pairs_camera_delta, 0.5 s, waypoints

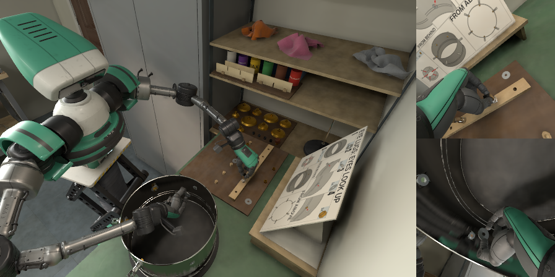R -80 202 843, 47 -59 65, 0 74 67, 11, tips 17 28 106, 18 64 108, 6 44 66, -10 42 60, -22 40 54. L 151 152 948, -2 74 68, -80 -42 44, 0, tips 15 -39 124, 16 -55 125, 7 -44 64, -10 -41 57, -21 -40 52. Base. Camera 833, 0 -73 -68

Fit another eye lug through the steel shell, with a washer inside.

R: position x=+0 y=+0 z=+0 grip=-2 thumb thumb_x=+0 thumb_y=+2 thumb_z=-1 index index_x=+0 index_y=-3 index_z=-1 middle middle_x=+0 middle_y=+0 middle_z=+0 ring ring_x=+0 ring_y=+0 ring_z=-1 little little_x=+1 little_y=+1 little_z=+0 | L: position x=-11 y=-28 z=-23 rotation rx=-3.4 ry=-17.4 rz=+8.4 thumb thumb_x=+2 thumb_y=-9 thumb_z=-3 index index_x=+1 index_y=+8 index_z=-3 middle middle_x=+0 middle_y=-1 middle_z=-1 ring ring_x=-1 ring_y=-1 ring_z=-1 little little_x=+0 little_y=-2 little_z=-2 | base forward=+0 left=+0 turn_left=+0.0
